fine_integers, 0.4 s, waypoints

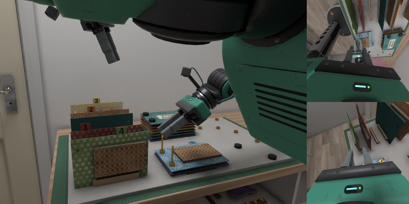R 392 135 984, 8 80 -60, 98 -15 -8, 31. L 436 261 1175, -14 -34 -93, 92 -40 1, 28. Base. Camera -116 355 1211, 91 -33 -26, -34 -94 2
39247,13481,98386,-18163,-14906,-8324,3103,43649,26144,117539,24197,15811,-4591,2783,0,0,0

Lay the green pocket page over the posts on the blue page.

39024,14740,97601,-15418,-15499,-9475,3103,43651,26153,117541,24186,15836,-4539,2783,4,0,1
